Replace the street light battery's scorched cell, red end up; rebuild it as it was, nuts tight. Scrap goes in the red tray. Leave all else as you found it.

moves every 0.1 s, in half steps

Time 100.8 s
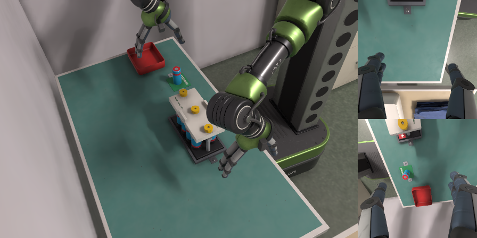C550 R475656461500600500406500466126t500425646i512574647m488574647e517574513 L535677362500600500594500535126t500575645i512426647m488426647e570588418

R502498504 L502498504
R502492504e496488496 L502492504e496490496
R502478504e496474496 L502478504e496476496
R502458504e496458498 L502458502e496460496
R502442504e498448498 L502440502e498448498
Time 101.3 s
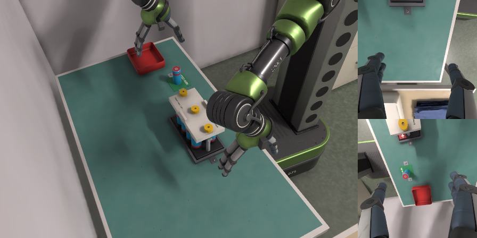C550 R475653461500600500406500466126t500425646i512574647m488574647e517572513 L535675362500600500594500535126t500575645i512426647m488426647e570586418

R502432504e496438496 L502430502e500444500
R504432504e496434496 L502430504e498440500
R504440504e494432496 L502440504e494432494
R504458504e494440494 L500458502e490440490
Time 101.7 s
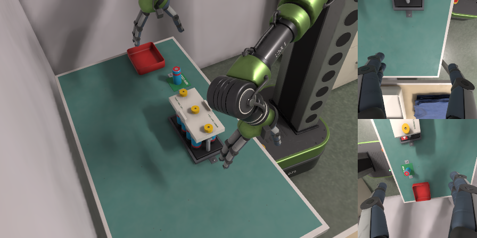C550 R475643461500600500406500466126t500425646i512574647m488574647e517563513 L535664362500600500594500535126t500575645i512426647m488426647e571578418

hold
R502490502 L500490502
hold
hold
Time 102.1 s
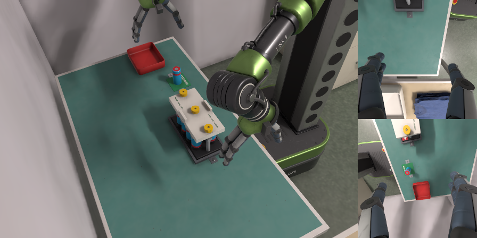C550 R475641461500600500406500466126t500425646i512574647m488574647e517559513 L535662362500600500594500535126t500575645i512426647m488426647e570573417

hold
R502498506498500502500t500501500i500499500m500499500 L502496506500502500500t500499500i500501500m500501500
R496510512494494504500t500509500i500491500m500491500 L504496514500510500500t500491500i500509500m500509500
R486528520486486508500t500512500i500488500m500488500 L502498528500524500500t500488500i500512500m500512500
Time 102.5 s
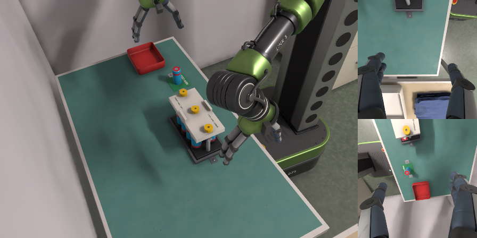C550 R475641461500600500406500465126t500426646i512573647m488573647e518560514 L535662362500600500594500534126t500574646i512427647m488427647e570574418

R471554538474470518500t500511500i500489500m500489500 L501500550500546500500t500489500i500511500m500511500
R461578557462452525500t500510499i500490499m500490499 L501500574498570500500t500489500i500511500m500511500
R459594587455428535500t500511500i500489500m500489500 L502502602498596500500t500489500i500511500m500511500
R466598613453408543500t500511500i500489500m500489500 L502500622498616500500t500489500i500511500m500511500
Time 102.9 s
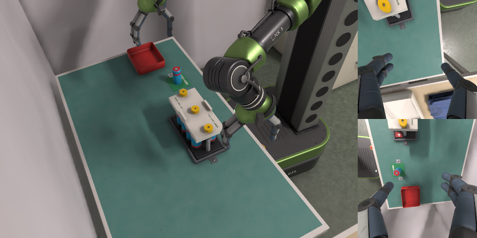C550 R469651467491598482417482448097t500442646i512556647m488556647e522569523 L534662371500600500600500503097t500558646i512444647m488444647e576581430

R488590638463392547500t500512500i500488500m500488500 L504500636500628500500t500489500i500511500m500511500
R510576654473384548500t500511500i500489500m500489500 L504502642500636500500t500489500i500511500m500511500
R531552663489382546500t500511500i500489500m500489500 L506502644500640500500t500489500i500511500m500511500
R547530665501384542500t500511500i500488500m500488500 L504504644500640500500t500489500i500511500m500511500
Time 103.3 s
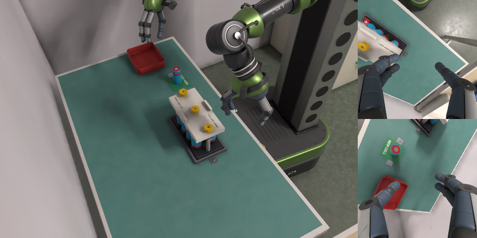C550 R468664488487589457465455418070t500456646i512543647m488543647e539584544 L534663393500600500578500437071t500544646i512457647m488457647e592589450

R559512663513390536500t500512500i500488500m500488500 L504504644500640500500t500489500i500512500m500512500
R568504661524396532500t500512500i500488500m500488500 L504504642500640500500t500488500i500512500m500512500
R572500657532404526500t500501500i500499500m500499500 L504504642500642500500t500488500i500512500m500512500
R574498655536408523500t500510497i500492498m500492498 L502504642500642500500t500491498i500507499m500507499
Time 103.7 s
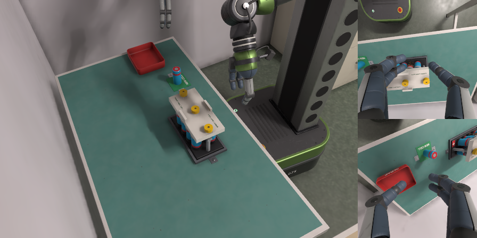C550 R476666510494590458517459410046t500468646i512531647m488531647e559590558 L534664412500600500523500403047t500533646i512468647m488469647e611590461

R574496655542412519500t500504500i500496500m500496500 L502504644500642502500t500497500i500503500m500503500
R574496655548416515500t500509498i500493499m500493499 L502504644502640502500t500491497i500507498m500507498
R568492645550424513500t500520494i500484496m500484496 L502506642502640502500t500482494i500515496m500515496
R560486631548434509500t500504499i500497499m500497499 L502506638502636500500t500495499i500504499m500504499
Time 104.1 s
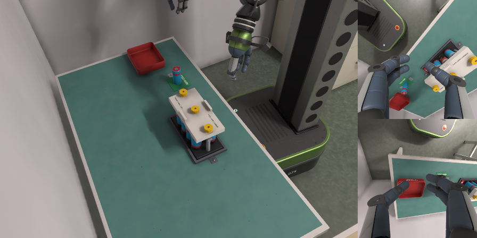C550 R487666534500597477561481423034t500475644i512526646m488526646e577589566 L535664434501600499450500413030t500523644i512476646m488476646e627587461

R546482603538448507500t500495502i500503501m500503501 L500504626502624502500t500507502i500496501m500496501
R535482577530462504500 L500504610502608502500
R521486546 L499504586504582502500
R512492524510488502500 L499504562504558500500i500498501m500498501
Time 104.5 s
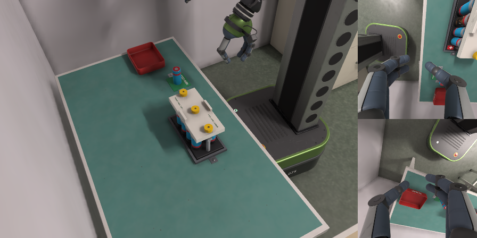C550 R494663551500600498581499442034t500474645i512525646m488525646e588587569 L535665455500600498406499467032t500525645i512476646m488476646e634585457

L499502538504534500500
R502498502502498500500
hold
hold
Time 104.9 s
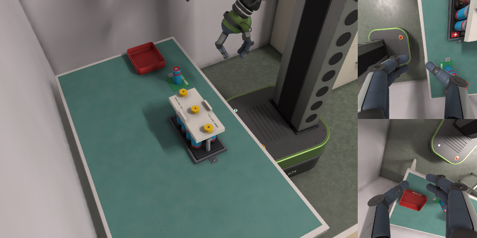C550 R495663553500600500582500443035t500474645i512526646m488526646e589587570 L535665459500600500402500481034t500526645i512475647m488475647e634585456

hold
R502500500 L500500500500500500500
hold
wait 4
R502500500 B502502501
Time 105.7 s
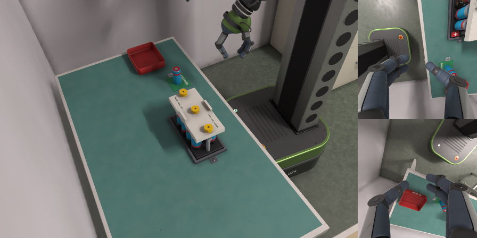C550 R495663553500600500582500443035t500474645i512526646m488526646e589587570 L534665460500600500402500482034t500526645i512475647m488475647e634585456

B509508502
R502500500 B519516505
B529525507
L496504490 B537532510
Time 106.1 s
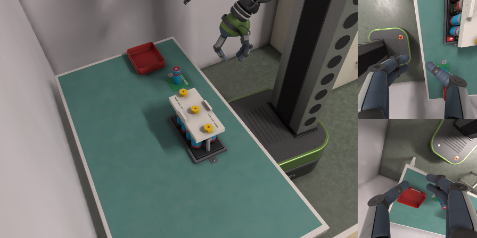C550 R491663545500600499583500444035t500474645i512526646m488526646e584587562 L532665452500600499402499481034t500526645i512475647m488475647e631585449

B543539511
B547542513
B549544513
B549544513
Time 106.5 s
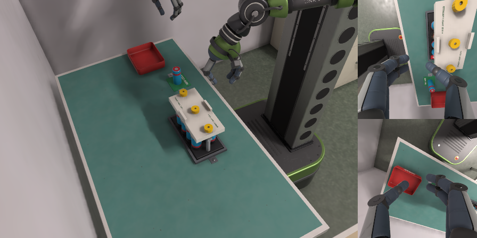C550 R479663521500600500585500447035t500474645i512526646m488526646e571587539 L523665429500600500403500477034t500526645i512475647m488475647e621585427

B547542513
B543538512
B537533510
B530526508
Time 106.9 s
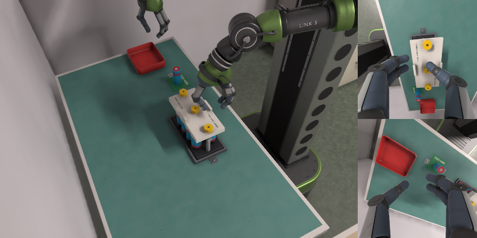C550 R467663493500600500586500450035t500474645i512526646m488526646e559587516 L514666404500600500403500474034t500526645i512475647m488475647e613585406

B520518505
B510508503
hold
hold
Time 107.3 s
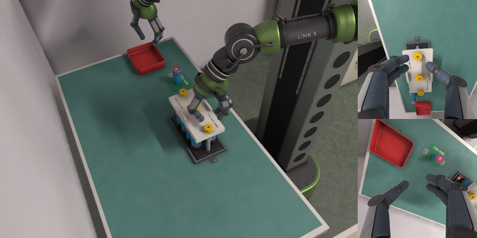C550 R463663483500600500587500451035t500474645i512526646m488526646e556587509 L511666394500600500404500473034t500526645i512475647m488475647e611585400

hold
hold
hold
hold
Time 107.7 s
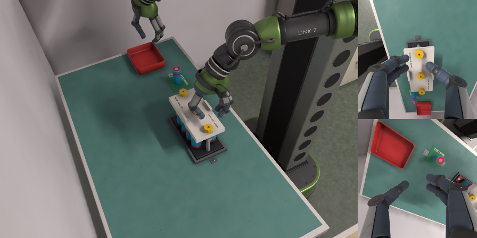C550 R463663484500600500587500451035t500474645i512526646m488526646e555587509 L511665395500600500404500473034t500526645i512475647m488475647e611585400

hold
hold
hold
L498514502500506500500
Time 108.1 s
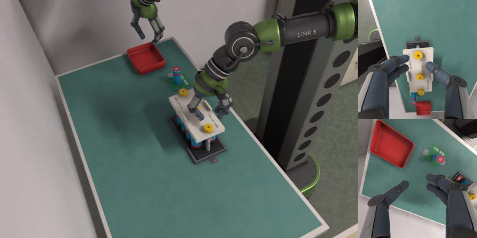C550 R463663483500600500587500451035t500474645i512526646m488526646e555587509 L511665394500600500404500473034t500526645i512475647m488475647e611585400

L494534500500512500500
L492560500500516500500
L492574498500516500500
L496570500500512500500
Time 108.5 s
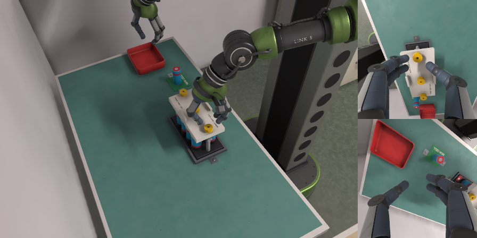C550 R463663484500600500587500451035t500474645i512526646m488526646e555587509 L510673395500600500402500479034t500526645i512475647m488475647e608586401

L498554500
L502534502
L502520500
L500510500
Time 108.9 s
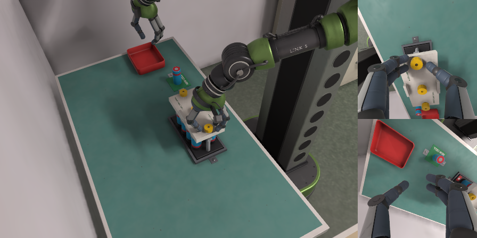C550 R463663484500600500587500451035t500474645i512526646m488526646e555587509 L510680395500600500402500482034t500526645i512475647m488475647e605587401

hold
hold
hold
L502500502t500497501i500504500m500504500
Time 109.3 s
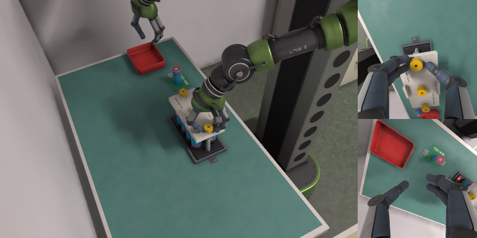C550 R463663484500600500587500451035t500474645i512526646m488526646e555587509 L509680394500600500402500482034t500526645i512475647m488475647e604587401

L502502502500498500500t500489501i500511500m500511500
L502502502500496500500t500497499i500503499m500503499
L502500500500494502500t500497500i500503500m500503500
L502500500500492502500t500497499i500502499m500502499
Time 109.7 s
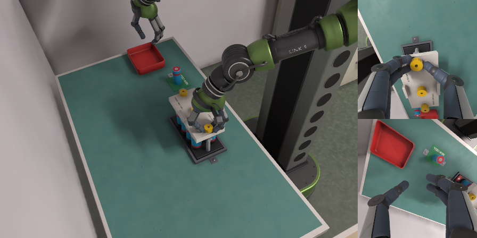C550 R463663484500600500587500451035t500474645i512526646m488526646e555587509 L510681395500600500402500481023t500521645i512481646m488481646e604587401

L502500500500486500500t500491498i500507499m500507499
L502500502500466500500t500497500i500503500m500503500
L502500500500444498500t500497499
L502500500500416500500t500492497i500505498m500506498
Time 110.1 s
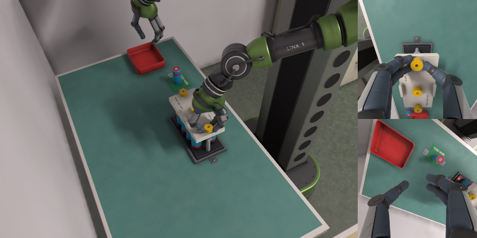C550 R463663484500600500587500451035t500474645i512526646m488526646e555587509 L510681395500600500407501463019t500519645i512483647m488483647e604587400

L502500498500396500500t500486494i500509496m500510496
L502500498498376502500t500485494i500509496
L502498498498358502500t500485494i500510496m500509496
L502498498498346502500i500510497m500509497
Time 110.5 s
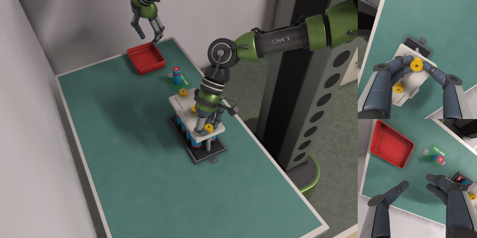C550 R463663484500600500587500451035t500474645i512526646m488526646e555587509 L510681394500600501440501420016t500517645i512484646m488484646e598589398

L502498500498340500500
L502498500498338500500
L504498502498338498500
L504498502500338498500
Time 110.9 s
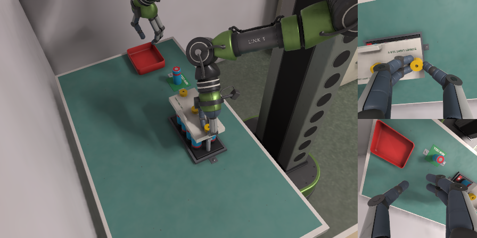C550 R463663484500600500587500451035t500474645i512526646m488526646e555587509 L510681394499600500532501405016t500517644i512484646m488484646e585590399

L504498502500338498500
L502498502500338498500
L502498504500338498500
L502496504502336498500
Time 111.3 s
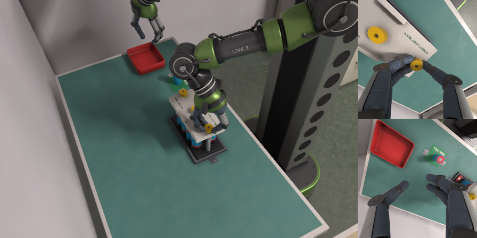C550 R463663484500600500587500451035t500474645i512526646m488526646e555587509 L510681394499600500588501453016t500517644i512484646m488484646e574590400

L500496504502336498500
L500498504502336500500
L500498504502338500500
L498498504502338500500
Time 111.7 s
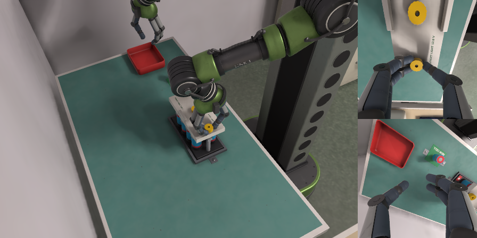C550 R463663484500600500587500451035t500474645i512526646m488526646e555587509 L511681395499600499593501537016t500517644i512484646m488484646e573590399

L498498504502338500500
L498498504502338500500
L498498502502336500500
L498498502502336500500
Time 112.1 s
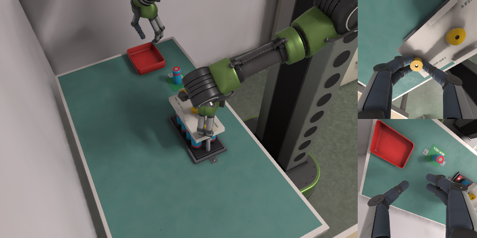C550 R463663484500600500587500451035t500474645i512526646m488526646e555587509 L510681395500600499522501598016t500517644i512484646m488484646e581590400

L498498502502336502500
L498498500502338502500
L498498500502340502500
L500498500502348502500
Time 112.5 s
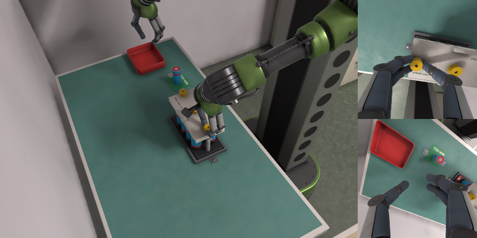C550 R463663484500600500587500451035t500474645i512526646m488526646e555587509 L510681395501600499449501586016t500517644i512484646m488484646e593589404

L500498498500358502500
L500498498500372502500
L502498498500390502500
L502498500500404504500
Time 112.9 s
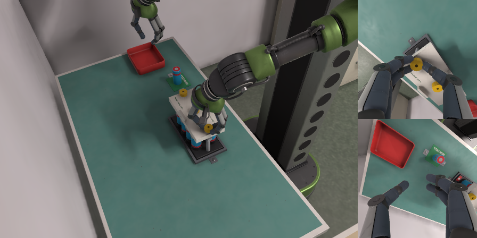C550 R463663484500600500587500451035t500474645i512526646m488526646e555587509 L510681395502600500403501525016t500517644i512484646m488484646e602588404

L500498500500430504500
hold
hold
Lt500487495m500510496
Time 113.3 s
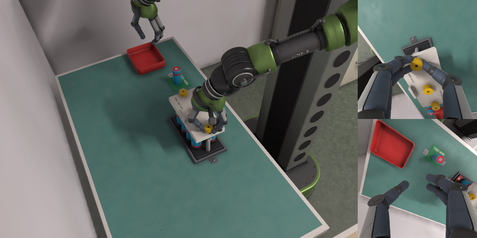C550 R463663484500600500587500451035t500474645i512526646m488526646e555587509 L510681395500600501400500501016t500517644i512484646m488484646e604587402

L502498500498498500500
hold
hold
hold
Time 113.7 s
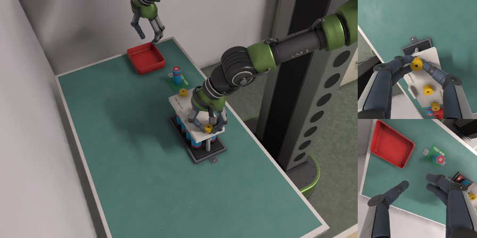C550 R463663484500600500587500451035t500474645i512526646m488526646e555587509 L510681395500600500400500501016t500517644i512484646m488484646e604587402

L502498500500524500500t500488496m500509497
L502500500500548500500t500495499i500505499m500504499
L502500500500576500500t500501500i500499500m500499500
L502498502500592502500t500501500i500498500m500498500
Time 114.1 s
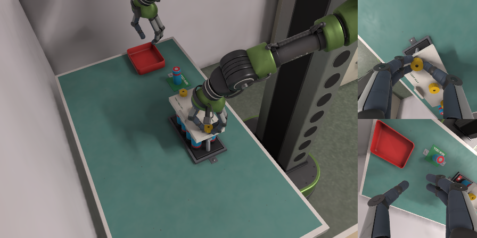C550 R463663484500600500587500451035t500474645i512526646m488526646e555587509 L510681395501600499403501525019t500519645i512483646m488484646e603587403

L500498502502608502500t500502499i500497500m500497500
L500498504502628502500t500502499i500496500m500496500
L500498504502646502500i500497500m500497500
L500498502502658502500
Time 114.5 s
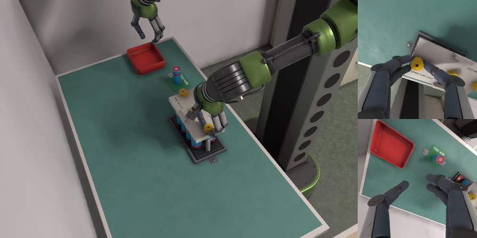C550 R463663484500600500587500451035t500474645i512526646m488526646e555587509 L510681395501600499432501573024t500521644i512480646m488480646e597589405

L500498502502664500500i500498500m500499500
L500498500502666500500t500501501m500498500
L502498500502666498500
L502498500502666498500t500501501
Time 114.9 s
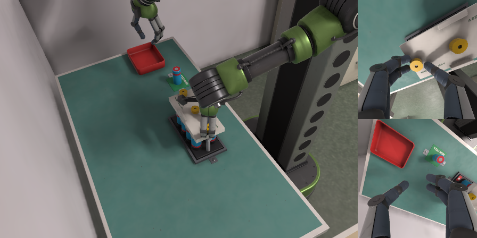C550 R463663484500600500587500451035t500474645i512526646m488526646e555587509 L510681395499600499512501599027t500522645i512478647m488479646e584590401

L504498500500666498500
L504498498500666498500t500501500
L504498498498666496500
L504498500498666496500
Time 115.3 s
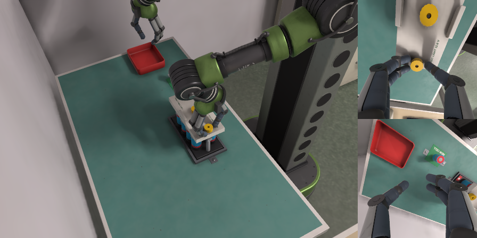C550 R463663484500600500587500451035t500474645i512526646m488526646e555587509 L510681395498600500585502553028t500523645i512478647m488478646e574590399

L502498500498664498500
L502498500500664498500
L502498500500664498500
L502498498498666498500
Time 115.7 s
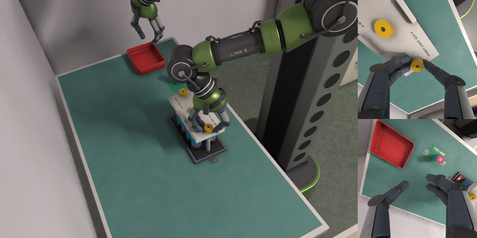C550 R463663484500600500587500451035t500474645i512526646m488526646e555587509 L510681395499600501591501459028t500523645i512478647m488478646e573590400

L502498498498666498500
L502498498498666498500
L502498498498666500500
L502498498498666500500
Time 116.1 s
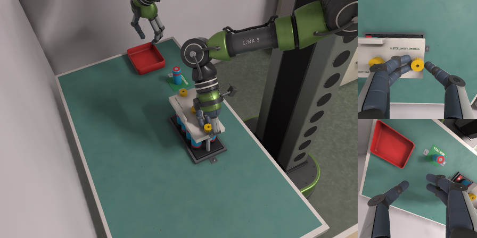C550 R463663484500600500587500451035t500474645i512526646m488526646e555587509 L510681394500600501525501403028t500523645i512478647m488478646e582590400

L502498498498666500500
L502498500498666502500
L500498500498660502500
L500498502500646502500
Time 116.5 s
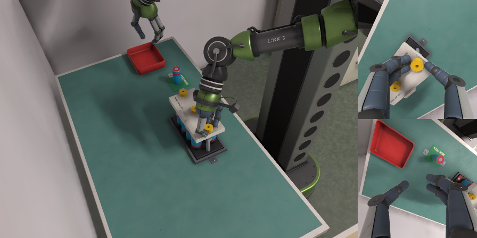C550 R463663484500600500587500451035t500474645i512526646m488526646e555587509 L510681394501600500442501419028t500523645i512478647m488478646e596589398

L500498500498620504500
L498498500500578504500
hold
L500498500500516502500
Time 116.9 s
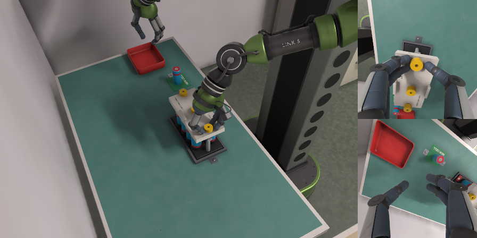C550 R463663484500600500587500451035t500474645i512526646m488526646e555587509 L510680395500600500413500450028t500523645i512478647m488478646e602588399

hold
hold
hold
L502500500500498500500t500496500i500505500m500504500
L500500500500494500500
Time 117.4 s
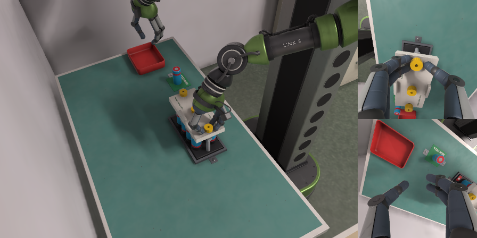C550 R463663484500600500587500451035t500474645i512526646m488526646e555587509 L510680395500600500413500451027t500523645i512479647m488479646e603588399

L500500500500490500500t500496500i500505500
L500500500500482500500t500496500i500505500m500504500
L502500500500464500500t500496500i500500499m500504500
L502500500500440500500t500499499i500502499m500501500
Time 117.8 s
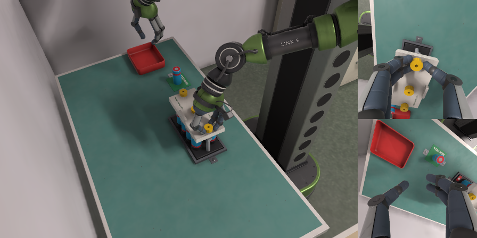C550 R463663484500600500587500451035t500474645i512526646m488526646e555587509 L510680394500600500417500444019t500519646i512482647m488483646e602588398

L502500500500404500500t500496498i500505498m500502499
L502498500500372500500t500493497i500506498m500503498
L502498500500350500500i500505499
L502498500498340500500m500504499
